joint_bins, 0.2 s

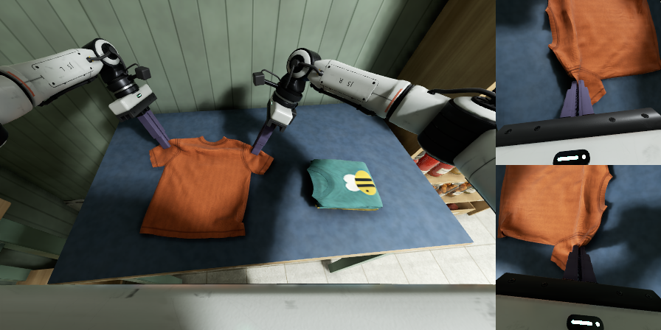R joints 77 18 -83 62 -77 80 -42, 525 -25 29, -19 39 -90, 97 -9 -24, 3. L joints 84 31 -98 42 -62 91 -84, 550 257 29, -26 -35 -90, -96 9 25, 3. Torso joints 322. Base. Head 0 54. Camera 143 0 481, 58 0 -81, 0 -100 0

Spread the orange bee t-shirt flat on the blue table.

128 127 128 125 128 128 126 0 127 123 128 120 128 129 124 0 128 128 128 128 128 128
